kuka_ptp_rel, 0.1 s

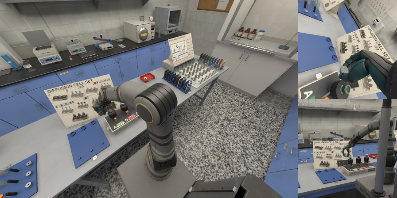R joints 24 7 35 117 21 24 -39, 479 119 174, 0 -1 -100, 85 52 -1, 20, tips 12 20 105, 18 53 105, 3 53 105. Torso joints 575. Base. Camera 2 110 697, 54 -42 -73, -61 -79 0

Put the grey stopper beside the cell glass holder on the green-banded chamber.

PTP_REL {A1 1.72, A2 1.83, A3 0.04, A4 -1.37, A5 1.20, A6 2.40, A7 -5.59}
GRIP(5.0)
